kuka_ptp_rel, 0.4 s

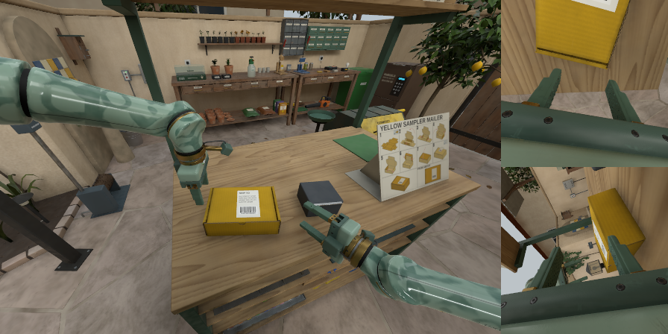R joints 41 68 -71 130 118 29 16, 469 -161 116, 78 61 -11, -13 -1 -99, 66. L joints 132 24 -129 98 -86 74 129, 519 140 168, 7 0 -100, -100 -2 -7, 66. Torso joints 286. Base. Head 0 37. Camera 174 -1 515, 80 0 -60, 0 -100 0

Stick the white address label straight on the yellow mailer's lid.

R: PTP_REL {A1 -0.63, A2 0.94, A3 0.77, A4 -0.28, A5 -1.87, A6 -0.84, A7 2.76}
L: PTP_REL {A1 0.39, A2 8.08, A3 1.63, A4 0.95, A5 -4.63, A6 5.69, A7 -6.50}
